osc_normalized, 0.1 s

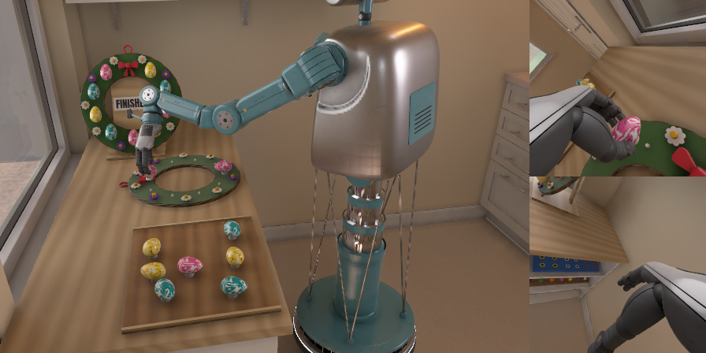R 442 -203 201, 0 0 -100, 100 0 0, 96, tips 15 -12 123, 21 106 124, 4 106 125. L 513 495 98, 0 0 -100, 61 -79 0, 33, tips 15 -21 124, 24 -69 125, 6 -69 125. Base. Camera -621 1267 719, 58 -69 -44, -77 -64 -1

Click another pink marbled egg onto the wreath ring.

[0.000, 0.000, 0.000, 0.000, 0.000, 0.000, -1.00, 0.000, 0.000, 0.000, 0.000, 0.000, 0.000, 0.000, 0.000, 0.000, 0.006, -0.002, -0.031, -0.003, 0.001, 0.009, 0.63, 0.000, 0.000, 0.000, 0.000, 0.000, 0.000, 0.000, 0.000, 0.000, 0.000, 0.000, 0.000]
